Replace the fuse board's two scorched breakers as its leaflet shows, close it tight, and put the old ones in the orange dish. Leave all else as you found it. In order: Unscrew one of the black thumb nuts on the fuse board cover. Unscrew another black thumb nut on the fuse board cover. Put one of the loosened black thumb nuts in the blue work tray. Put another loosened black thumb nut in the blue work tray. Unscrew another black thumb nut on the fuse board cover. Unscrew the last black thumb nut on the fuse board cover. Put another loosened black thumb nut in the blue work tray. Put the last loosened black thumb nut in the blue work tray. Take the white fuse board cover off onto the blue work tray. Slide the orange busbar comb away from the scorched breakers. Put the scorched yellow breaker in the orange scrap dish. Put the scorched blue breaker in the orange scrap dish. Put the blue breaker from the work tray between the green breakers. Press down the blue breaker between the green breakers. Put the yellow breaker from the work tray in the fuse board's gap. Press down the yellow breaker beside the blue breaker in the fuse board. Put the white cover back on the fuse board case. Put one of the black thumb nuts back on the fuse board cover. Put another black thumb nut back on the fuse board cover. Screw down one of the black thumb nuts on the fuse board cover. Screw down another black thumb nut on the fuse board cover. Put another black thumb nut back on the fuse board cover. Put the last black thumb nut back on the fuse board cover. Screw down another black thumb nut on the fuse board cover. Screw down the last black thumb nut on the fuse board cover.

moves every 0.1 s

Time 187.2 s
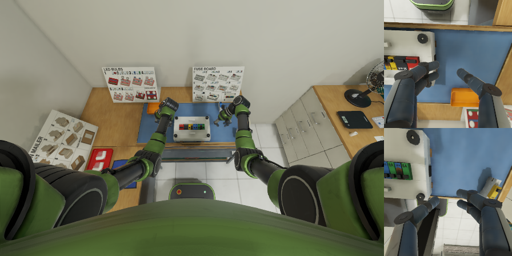C563 R556713367499600498599502515034t500474645i512525646m488525646e565645286 L457713367500600499400500508034t500526645i512475646m488475646e457646282 E500563

R479502488501529499500 L514503487501535500500
R480502488501529499500 L513503487501535500500
R480502489501529500500 L513502488500535500500
R480502489501529500500 L513503488500535500500
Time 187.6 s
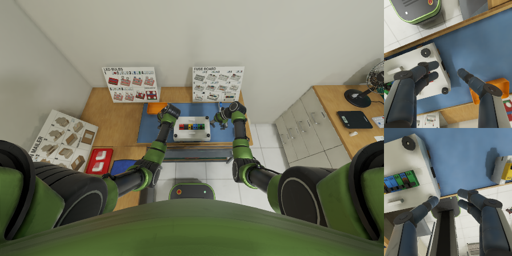C563 R550714364499600499599500484036t500473645i512526646m488526646e563648276 L461714364500600500411500545035t500527645i512475646m488475646e457649272 E500563

R480503489501529500500 L514503488500535500500
R480503489501530500500 L513503487501535500500
R480504490501530500500 L513503487501535500500
R480504490501530500500 L513503487501535500500
